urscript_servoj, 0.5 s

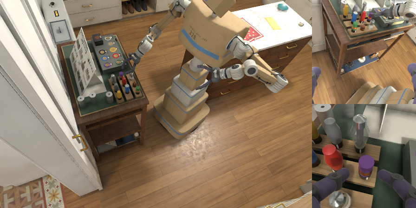R joints 30 19 -29 100 -12 -77 140, 567 -243 997, 74 -9 -67, -12 -99 1, 42, tips 0 -30 146, 0 29 147. L joints 82 82 -53 138 -55 19 -145, 340 222 1203, 38 -69 -61, -68 -66 33, 126, tips 0 75 146, 0 -74 147. Torso joints 589. Base. Camera 1156 627 2224, -40 -35 -85, -75 65 8
servoj([0.5149, 0.3395, -0.5060, 1.7489, -0.2093, -1.3434, 2.4364]) # right
rq_move(171) # right
set_thumb([0.000, -0.030, 0.146]) # right
set_index([0.000, 0.029, 0.147]) # right
servoj([1.4343, 1.4365, -0.9309, 2.4156, -0.9599, 0.3369, -2.5283]) # left
rq_move(0) # left
set_thumb([0.000, 0.075, 0.146]) # left
set_index([0.000, -0.074, 0.147]) # left
set_torso([0.589])
set_base([0.000, 0.000, 0.0000])

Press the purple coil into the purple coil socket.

servoj([0.5764, 0.3438, -0.5597, 1.5739, -0.1881, -1.2084, 2.4549]) # right
rq_move(191) # right
set_thumb([0.000, -0.025, 0.146]) # right
set_index([0.000, 0.024, 0.147]) # right
servoj([1.4358, 1.4375, -0.9295, 2.4169, -0.9600, 0.3388, -2.5264]) # left
